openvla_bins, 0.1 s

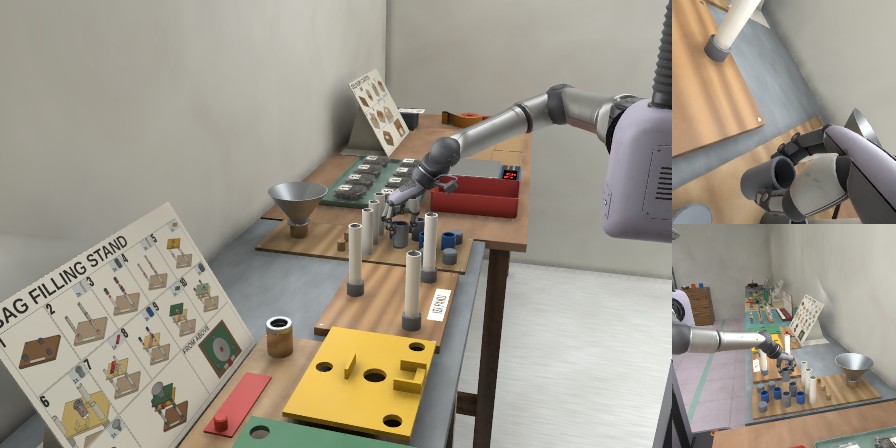R 150 11 1440, 1 93 37, -100 2 -4, 27, tips 13 18 105, 21 57 105, 6 57 105, -8 34 51. Base. Camera 617, -1 -93 -37

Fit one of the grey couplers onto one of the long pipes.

122 118 113 128 130 129 38 128 129 127 128 128 128 128 128 128 128 128 128 128 128 128
